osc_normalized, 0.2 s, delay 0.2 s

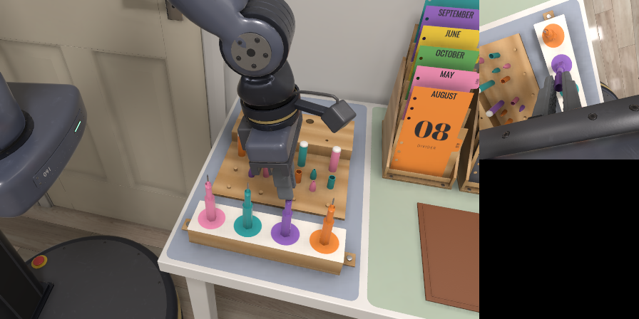R 559 -66 140, 20 -3 -98, -16 -99 0, 12. Base. Camera 535 -436 537, -8 72 -69, 100 10 -2

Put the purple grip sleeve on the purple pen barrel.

[0.002, -0.002, -0.012, 0.000, 0.000, 0.000, 0.83, 0.000, 0.000, 0.000]
